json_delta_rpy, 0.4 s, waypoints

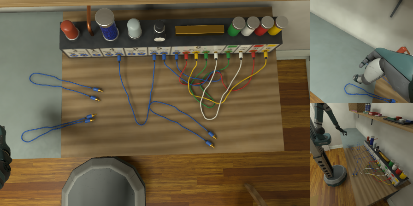R 412 223 216, -1 33 -94, 100 8 2, 17, tips 15 25 125, 15 69 125, 6 44 74. Base. Camera 385 -341 1276, 13 -1 -99, -3 -100 1

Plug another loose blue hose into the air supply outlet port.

{"arm": {"position": {"x": 54.4, "y": -81.8, "z": -16.4}, "rotation": {"roll": -3.5, "pitch": -0.9, "yaw": -8.9}, "grip": 0.03, "thumb": {"thumb_x": 1.1, "thumb_y": 12.0, "thumb_z": -3.0}, "index": {"index_x": 1.1, "index_y": -10.2, "index_z": -2.5}, "middle": {"middle_x": 0.0, "middle_y": -0.1, "middle_z": -3.4}}}
